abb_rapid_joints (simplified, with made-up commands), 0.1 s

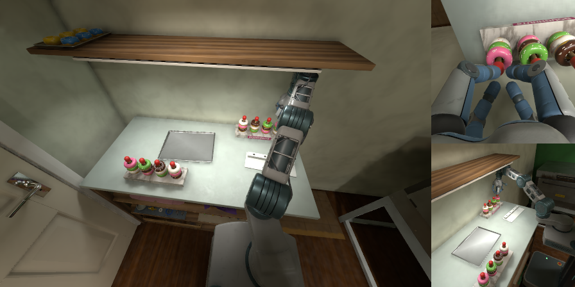R joints -12 31 51 36 -12 82 -46, 757 -125 176, 18 -3 -98, 76 64 12, 20, tips 0 -19 158, 20 0 157, 0 20 157, -19 0 157. Torso joints 587. Base. Camera 18 173 707, 66 9 -75, 14 -99 0
MoveAbsJ [-12.2,31.3,51.1,36.5,-12.0,81.6,-46.5], v10, fine, tool0;
g_MoveTo 20.1;
Set_thumb [0.0,-18.7,157.6];
Set_index [19.5,0.0,157.5];
Set_middle [0.0,20.4,157.3];
Set_ring [-19.4,0.0,157.4];
Set_torso [587.2];
Set_base [0.0,0.0,0.0];

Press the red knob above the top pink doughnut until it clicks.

MoveAbsJ [-12.6,32.4,52.1,35.7,-10.8,81.4,-48.4], v80, fine, tool0;
g_MoveTo 11.2;
Set_thumb [0.0,-13.7,157.6];
Set_index [14.5,0.0,157.5];
Set_middle [0.0,15.4,157.3];
Set_ring [-14.4,0.0,157.4];
